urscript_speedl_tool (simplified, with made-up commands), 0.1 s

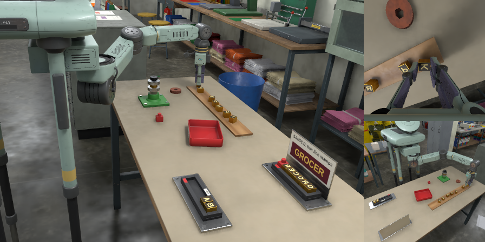R 117 559 1678, 1 100 0, 13 -1 99, 28. Base. Camera 612, 2 42 90, 100 -5 0

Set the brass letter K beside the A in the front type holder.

speedl(in_tool([-0.012, -0.089, -0.118, 0.00, -0.01, 0.18]), a=5)
rq_move(215)
set_base([0.000, 0.000, 0.00])
